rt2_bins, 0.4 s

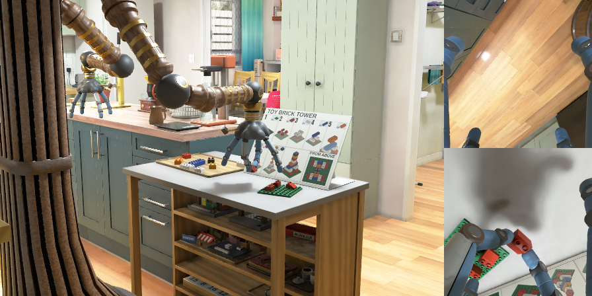R 577 -429 78, 0 0 -100, 92 38 0, 25, tips 0 -23 178, 120 0 176, 0 22 178, -116 0 177. L 454 674 188, 0 0 -100, 0 -100 0, 195, tips 0 110 179, 110 0 179, 0 -110 179, -110 0 179. Base. Camera -771 -1884 529, 62 76 -19, 77 -64 0

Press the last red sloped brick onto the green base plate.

0 131 42 126 128 128 128 241 128 128 128 128 128 128 128 128 128 128 128 128 128 128 128 128 128 128 0 128 128 128 128 128 128 128 128 128 128 128 128 128 128 128
